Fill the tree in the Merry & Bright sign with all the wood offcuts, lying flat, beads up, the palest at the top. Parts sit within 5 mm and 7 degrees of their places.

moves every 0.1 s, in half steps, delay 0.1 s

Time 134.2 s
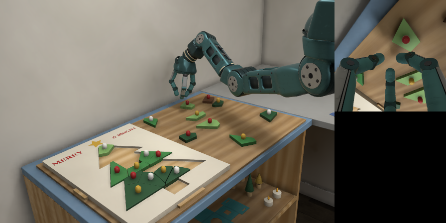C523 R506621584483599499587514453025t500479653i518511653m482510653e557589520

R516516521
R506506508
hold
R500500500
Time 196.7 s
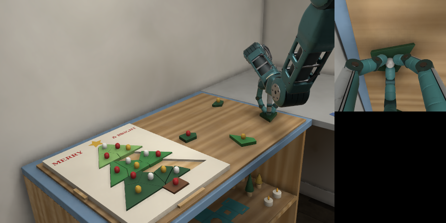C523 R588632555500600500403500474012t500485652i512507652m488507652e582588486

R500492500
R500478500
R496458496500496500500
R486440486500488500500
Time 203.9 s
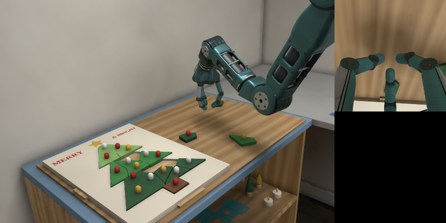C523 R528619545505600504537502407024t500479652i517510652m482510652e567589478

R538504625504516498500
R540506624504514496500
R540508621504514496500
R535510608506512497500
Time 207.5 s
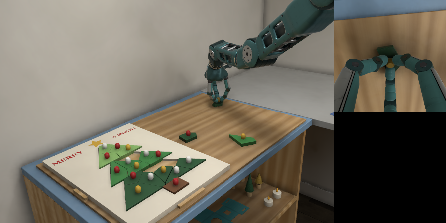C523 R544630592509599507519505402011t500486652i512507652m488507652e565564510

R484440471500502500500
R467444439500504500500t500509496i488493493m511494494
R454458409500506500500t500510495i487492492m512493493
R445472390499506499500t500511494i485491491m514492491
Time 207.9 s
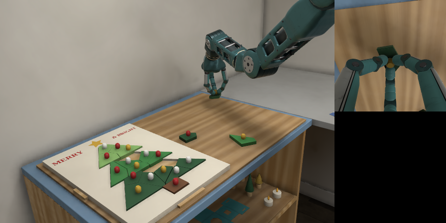C523 R539619584509599507517506402011t500486652i512507652m488507652e564570504

R442478387499506499500t500512494
R441482385499506499500
R441486385497508500500i485491490
R441490385497508500500
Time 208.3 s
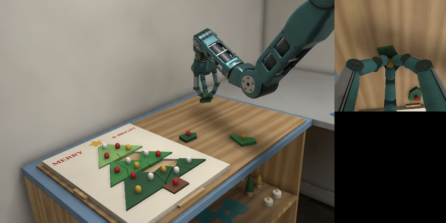C523 R527614560509599507513506401011t500487652i512507652m488507651e561580490

R439492387499508499500
R439494387499506499500
R441496385499506499500
R441498385497508500500
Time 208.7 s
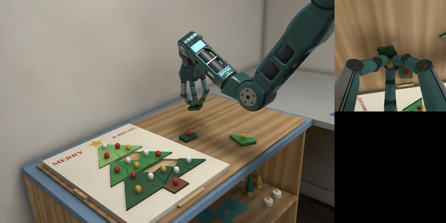C523 R515612536510599507508506401010t500487652i511507652m488507651e556585477

R441498385499508501500
R441500385500506500500
R441502385499506499500
R442506387499506499500
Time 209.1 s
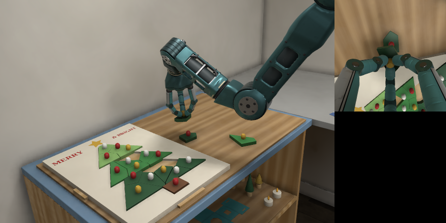C523 R503612512510599506503506400010t500487652i511507652m488507651e551586467

R442506387497508500500
R441508388499506501500
R439510390499506501500
R439516390
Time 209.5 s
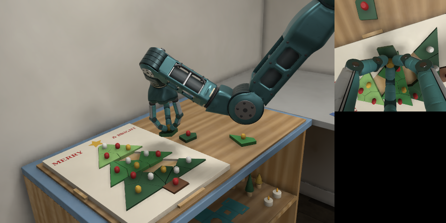C523 R490614489510599506498506400010t500487652i511507652m488507651e544584457

R440520395500504503500
R454526409500506500500i485491491
R471532429499506499500
R485532461497504500500
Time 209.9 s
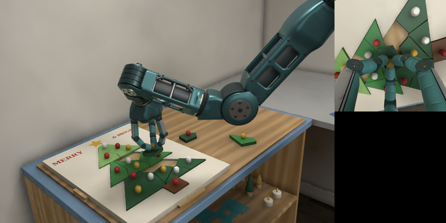C523 R480619468510599506494506400010t500487652i511507652m488507651e537580447

R494528486
R499518499
hold
hold
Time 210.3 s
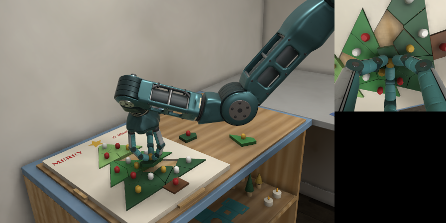C523 R478623465510599505493505400010t500487652i511507652m488507651e536579445

hold
R501502501
R501506501i486490491m514491491
R503510503500500503500i486490491
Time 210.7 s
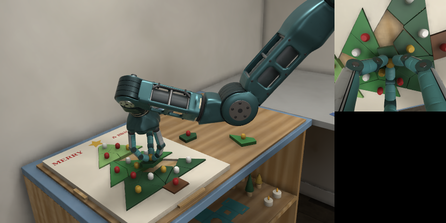C523 R478624465510599505493505400010t500487652i511507652m488507651e536579445

R503512500i486490491
R503512500i486490491
R500512500i486490491
R500512500i486490491
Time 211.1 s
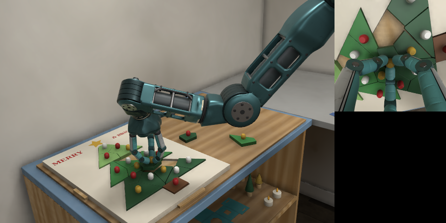C523 R479626465509600505493505400010t500487652i511507652m488507651e537580445

R500510500i486490491
R500510500i486490492
R500510500500498500500i486490492
R500510500i486490491
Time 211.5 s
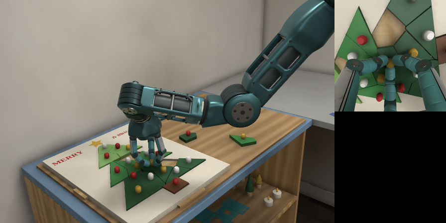C523 R479629465509599505493505400010t500487652i512507652m488507651e538580445

R499508499t500508496i490493494m509494495
Ri491493494m509494495
Ri490493494
R500500500i490492494
Ri490492494
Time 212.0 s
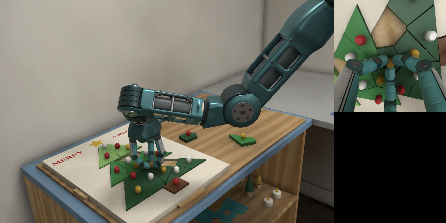C523 R478630465509599505494505400012t500486652i512507652m487507652e538581445

Rt500505498i495496497m505497497
Rt500501500i499500500m501500500
Rt500499500i501500500m499500500
Rt500498500i501501500m499501500
Rt500498500i502501500m498501500
Rt500497500i502501500m498501500
Rt500497500i503502500m497502500
Rt500497500i503502500
Rt500498500
Ri502501500
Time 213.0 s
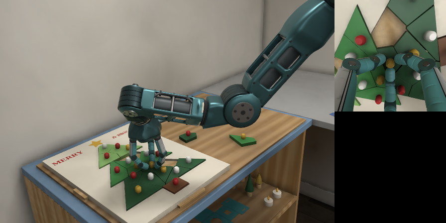C523 R478630465509599505494505400021t500481652i516509652m483510652e538581445

R500494500t500499500
R500480500
R504464510
R516454532499500501500
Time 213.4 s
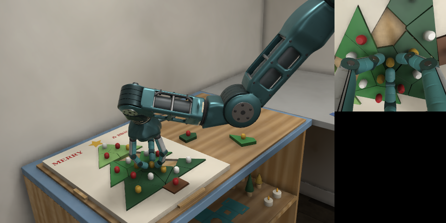C523 R478628465509599505494505400024t500480652i518510652m483510652e538580445

R534456563499502504500
R552468591499504504500
R565482609497506503500
R568490617496506504500
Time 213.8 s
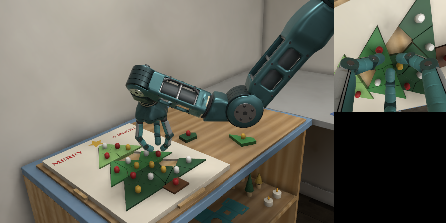C523 R485620476506600504493504400024t500480652i518510652m483510652e542583451

R566498619497504506500
R566506616499504504500
R561512608499504504500
R553516592499504504500
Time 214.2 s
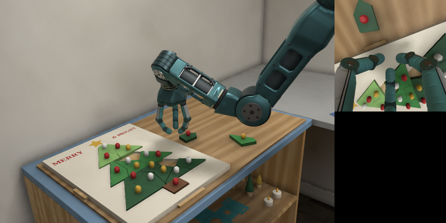C523 R497619497503600501490501401024t500480652i518510652m483510652e551588461

R538518570500504503500
R524522542500502503500
R512518520
R504510507
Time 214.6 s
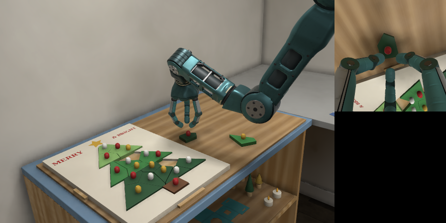C523 R507623516500600499487499401024t500480652i518510652m483510652e557589466

hold
hold
R500512500
R501524501
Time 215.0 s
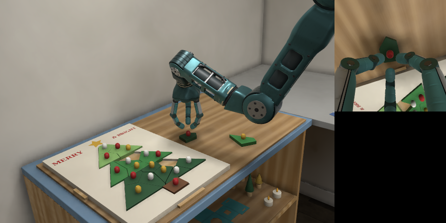C523 R507624517500600500487500401024t500480652i518510652m483510652e557589466

R503532500
R501532501
R500526500
R500516500
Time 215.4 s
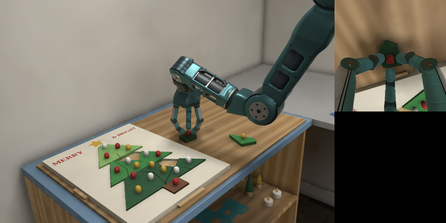C523 R508630517500600500487500401024t500480652i518510652m483510652e559590466

hold
R500502500
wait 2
Rt500505500i496498500m503498500
hold
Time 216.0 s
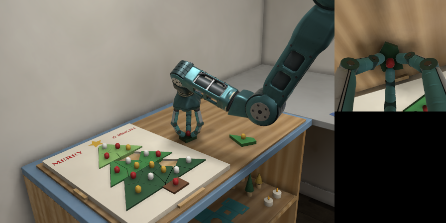C523 R508632517500600500487500401024t500480652i518510652m483510652e559590465

Rt500505500i496497500m503498500
Rt500505500i495497500m504498500
Rt500505500
Rt500500499i499500500m504498500
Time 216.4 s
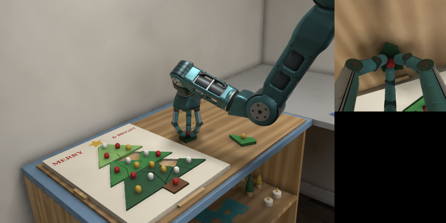C523 R508632517500600500487500401014t500485653i514508653m486508652e559590465

Rt500504497i494496496m505497497
Rt500509495i487493492m511494493
Rt500510496
hold
